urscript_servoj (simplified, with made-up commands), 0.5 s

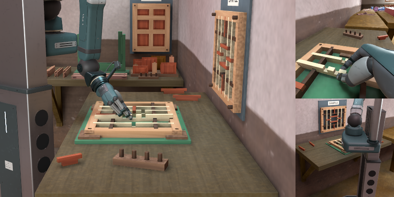R joints 103 58 130 -61 57, -13 -473 46, 39 -54 -74, -82 -57 -1, 1, tips 16 35 124, 16 57 125, 7 45 63. Torso joints 717. Base. Camera -1067 -1302 413, 79 57 -22, 58 -81 1
servoj([1.8000, 1.0126, 2.2725, -1.0694, 0.9958])
rq_move(252)
set_thumb([0.016, 0.035, 0.124])
set_index([0.016, 0.057, 0.125])
set_middle([0.007, 0.045, 0.063])
set_torso([0.717])
set_base([0.000, 0.000, 0.0000])

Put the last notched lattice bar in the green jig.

servoj([1.8014, 1.0596, 2.2487, -1.1047, 0.9957])
rq_move(255)
set_thumb([0.019, 0.046, 0.121])
set_index([0.018, 0.045, 0.121])
set_base([0.000, 0.000, 0.0003])
